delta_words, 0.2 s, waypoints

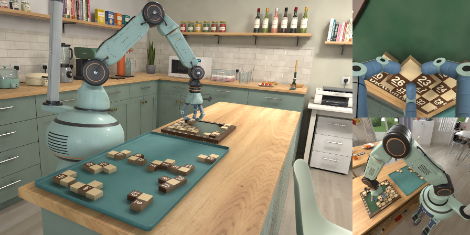R 105 347 1374, 0 100 0, -25 0 -97, 36, tips 0 -26 132, 22 13 132, -23 13 133. Base. Camera 1245, 1 24 97, 100 -5 0

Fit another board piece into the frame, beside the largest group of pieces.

R down 1 tipaway 0 close 15t500504498i495499498m505497497 B500500500
